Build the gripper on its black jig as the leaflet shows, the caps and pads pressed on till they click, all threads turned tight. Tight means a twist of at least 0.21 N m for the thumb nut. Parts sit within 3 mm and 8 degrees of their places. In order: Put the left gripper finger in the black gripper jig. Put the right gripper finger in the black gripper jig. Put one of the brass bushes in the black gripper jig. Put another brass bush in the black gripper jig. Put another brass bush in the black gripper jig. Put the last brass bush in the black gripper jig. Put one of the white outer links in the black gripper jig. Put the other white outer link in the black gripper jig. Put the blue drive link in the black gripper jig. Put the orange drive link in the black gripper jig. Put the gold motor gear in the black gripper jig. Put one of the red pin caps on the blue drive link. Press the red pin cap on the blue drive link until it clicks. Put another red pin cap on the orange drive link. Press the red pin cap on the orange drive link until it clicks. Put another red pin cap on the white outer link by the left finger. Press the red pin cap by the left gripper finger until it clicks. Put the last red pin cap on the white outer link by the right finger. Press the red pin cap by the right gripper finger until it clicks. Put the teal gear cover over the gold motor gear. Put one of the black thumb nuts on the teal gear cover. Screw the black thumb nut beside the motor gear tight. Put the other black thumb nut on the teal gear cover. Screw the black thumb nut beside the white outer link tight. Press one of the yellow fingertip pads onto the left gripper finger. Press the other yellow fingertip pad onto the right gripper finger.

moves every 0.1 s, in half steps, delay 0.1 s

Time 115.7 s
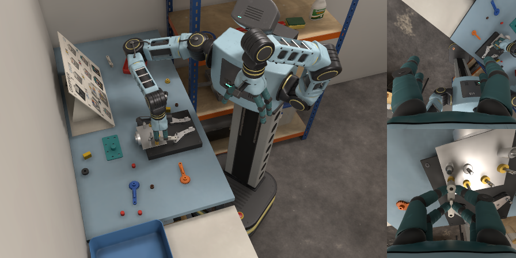C549 R474823516507600501490500600008t518488630i519512631m481508629r481491629e445768588 L545709453500600500419500558112t519566631i519434631m481434631r481566631e604692484

R503514501
R503514501
R503512501
R501512502
R501510502
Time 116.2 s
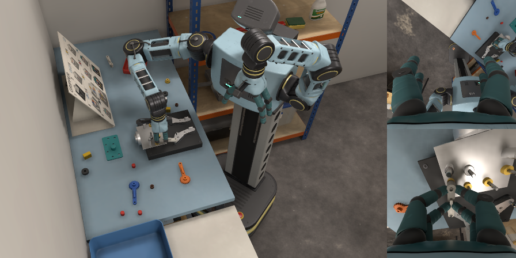C549 R474826516507600501490500600008t518488630i519512631m481508629r481491629e446769588 L545709453500600500419500558112t519566631i519434631m481434631r481566631e604692484

hold
hold
hold
hold
R503500501t500506498i500490496m500493497r500507497
Rt501500500i500501500m500500501r500499500
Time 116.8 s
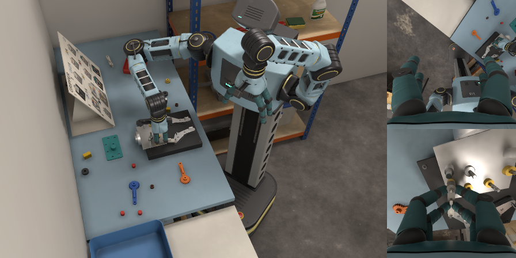C549 R474827516507600501490500600008t518488630i519512631m481508629r481491629e446769588 L545709453500600500419500558112t519566631i519434631m481434631r481566631e604692484

Rt500498500i500502500m500502500r500498500
Rt500496500i500504500m500504500r500496500
hold
Rm500503500
Ri500504501
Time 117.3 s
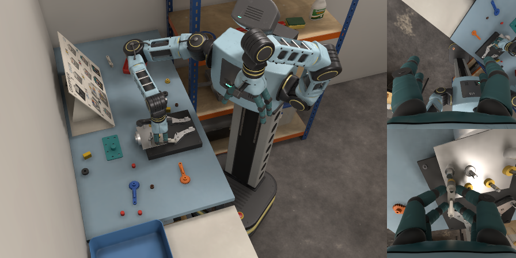C549 R474827516506600501490500600014t518483630i519514630m481512630r481486629e446769588 L545709453500600500419500558112t519566631i519434631m481434631r481566631e604692484

R502498503i500505501
Rt500501500
Ri500506501
Ri500506501
Ri500507501
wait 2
R502494503i500508502
R502486503500502500500
R499468510500504500500i500508502
R490450519500508500500t500499500i500508502
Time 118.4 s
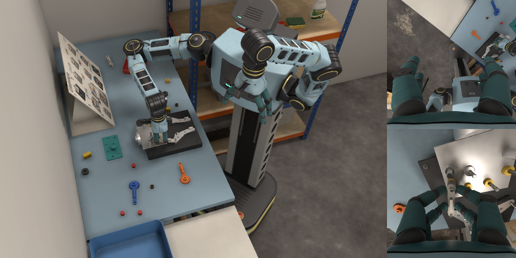C549 R474825516507600501491500600018t518484630i519519631m481513630r481486629e445768588 L545709453500600500419500558112t519566631i519434631m481434631r481566631e604692484

R468430545500518500500i500505501
R446418571500530500500
R422414591500538500500t500499500i500499499m500503500r500498500
R409418603500542500500t500498500i500497499m500505501r500496501
R398428609501540502500m500505501
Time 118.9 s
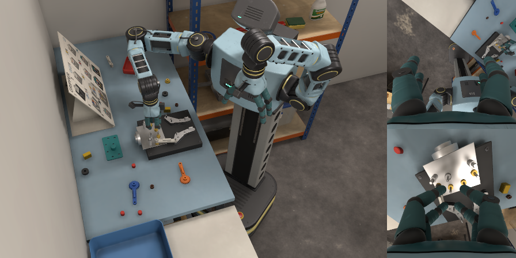C549 R463810529507600499510500600023t518483630i519522631m481515630r481484630e448759605 L545709454500600500419500558112t519566631i519434631m481434631r481566631e604692484

R393438612501540502500m500504501r500497502
R390450616503540501500t500499501r500498501
R388460619503538501500t500498501m500502501r500498501
R387470622503538501500m500502500e560472574
R388478624501536502500
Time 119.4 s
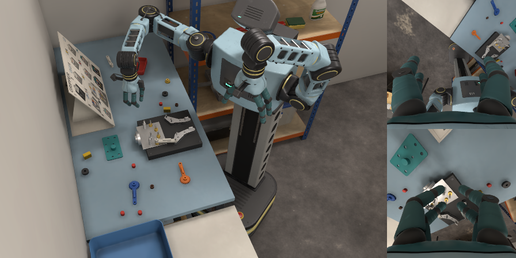C549 R441800551506600498536500593024t518480631i519520631m481519631r481481631e460749626 L545709454500600500419500558112t519566631i519434631m481434631r481566631e604692484

R390488627501536502500m500501500r500499500
R393498633501536502500m500501500r500499500
R398506637501536502500r500499500
R403512638501536502500
R409520642501534502500
